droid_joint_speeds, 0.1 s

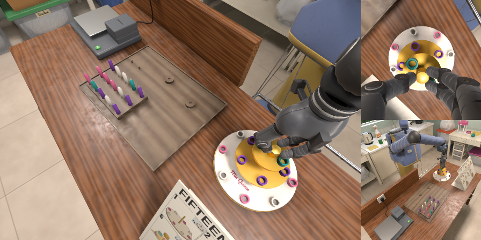R joints 121 4 -112 109 -62 23 48, 613 161 178, 0 0 -100, -83 55 0, 17, tips 0 -20 176, 15 19 178, -15 20 178. Torso joints 575. Camera 898 178 594, -26 -43 -86, -85 52 0

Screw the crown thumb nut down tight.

[-0.10, 0.06, 0.10, 0.03, -0.09, -0.10, 1.81, 0.99, 0.000, 0.000, 0.000, 0.000, 0.000, 0.000, 0.000, 0.000, 0.000, 0.009]
